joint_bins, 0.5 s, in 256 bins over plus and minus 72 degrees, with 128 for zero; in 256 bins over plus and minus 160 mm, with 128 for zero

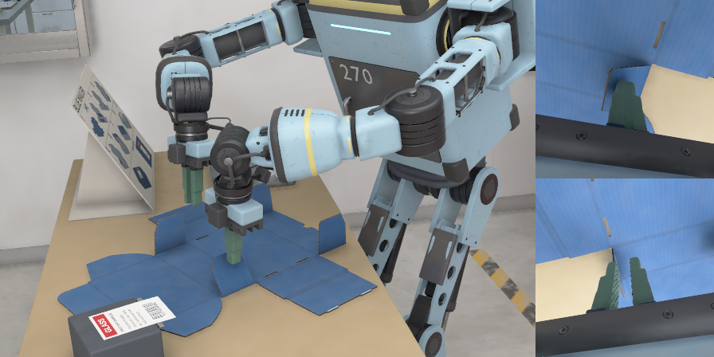R joints 97 25 -83 89 73 -83 65, 546 -85 903, 13 8 -99, 1 100 8, 15. L joints 97 18 -87 66 82 -79 47, 590 100 856, 0 -10 -99, 1 99 -10, 0. Torso joints 448. Base. Camera 1319 1111 1487, -59 -72 -36, -76 64 -5

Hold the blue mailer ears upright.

124 141 115 187 88 117 175 65 133 127 130 123 132 118 124 41 128 128 128 128
